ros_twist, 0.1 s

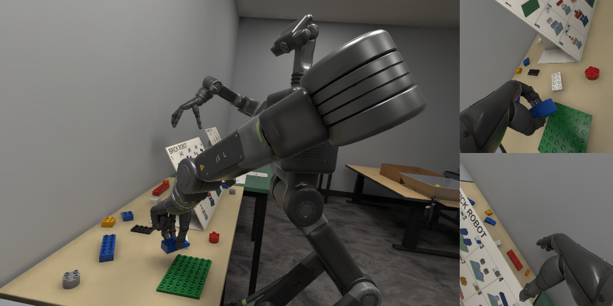R 392 -296 321, -1 0 -100, 97 23 0, 96, tips 15 -12 123, 21 106 124, 4 106 125, -13 107 122, -28 104 102. L 354 243 73, 0 0 -100, -61 79 0, 25, tips 16 -27 124, 24 -67 125, 7 -67 125, -10 -42 57, -22 -41 51. Base. Camera 290 777 390, -10 -98 -16, -99 8 10

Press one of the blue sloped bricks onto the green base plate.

right_twist: {linear: {x: 0.000, y: 0.000, z: 0.000}, angular: {x: 0.00, y: 0.00, z: 0.00}}
right_gripper: {position: 0.096}
right_thumb: {thumb_x: 0.000, thumb_y: 0.000, thumb_z: 0.000}
right_index: {index_x: 0.000, index_y: 0.000, index_z: 0.000}
right_middle: {middle_x: 0.000, middle_y: 0.000, middle_z: 0.000}
right_ring: {ring_x: 0.000, ring_y: 0.000, ring_z: 0.000}
right_little: {little_x: 0.000, little_y: 0.000, little_z: 0.000}
left_twist: {linear: {x: -0.056, y: 0.001, z: -0.010}, angular: {x: 0.00, y: -0.03, z: -0.98}}
left_gripper: {position: 0.010}
left_thumb: {thumb_x: 0.000, thumb_y: 0.000, thumb_z: 0.000}
left_index: {index_x: 0.000, index_y: 0.000, index_z: 0.000}
left_middle: {middle_x: 0.000, middle_y: 0.000, middle_z: 0.000}
left_ring: {ring_x: -0.009, ring_y: -0.011, ring_z: -0.010}
left_little: {little_x: 0.000, little_y: 0.000, little_z: 0.000}
cmd_vel: {linear: {x: 0.000, y: 0.000}, angular: {z: 0.00}}
